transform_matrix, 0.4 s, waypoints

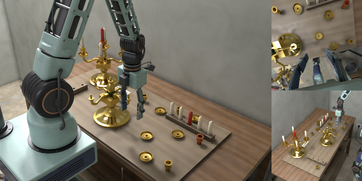R 381 37 971, 1 1 -100, 1 -100 -1, 74. Base. Camera -275 -616 1613, 62 60 -51, 70 -71 1
matrix: 1.000 0.010 0.006 0.381 0.009 -1.000 0.009 0.037 0.006 -0.009 -1.000 0.971; gripper: 0.074
base: 0.000 0.000 0.000

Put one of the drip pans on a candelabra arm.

matrix: 1.000 0.010 0.005 0.350 0.010 -1.000 0.009 -0.071 0.005 -0.009 -1.000 0.867
